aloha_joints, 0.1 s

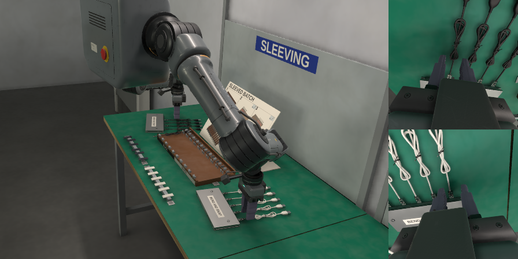R joints -6 60 -30 110 -65 -40 125, 260 -356 39, 0 0 -100, -30 -95 0, 30. L joints 21 13 27 60 -19 -85 -40, 498 496 35, 0 0 -100, -48 -88 0, 30. Torso joints 559. Base. Camera -497 -1113 809, 52 75 -41, 83 -55 4
[0.364, 0.235, 0.475, 1.052, -0.325, -1.479, -0.705, 0.32, -0.109, 1.052, -0.524, 1.927, -1.139, -0.703, 2.186, 0.32, 0.559, 0.000, 0.000, 0.000]

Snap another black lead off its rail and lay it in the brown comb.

[0.381, 0.249, 0.443, 0.976, -0.308, -1.418, -0.701, 0.32, -0.110, 1.052, -0.524, 1.928, -1.139, -0.703, 2.187, 0.32, 0.559, 0.000, 0.000, 0.000]
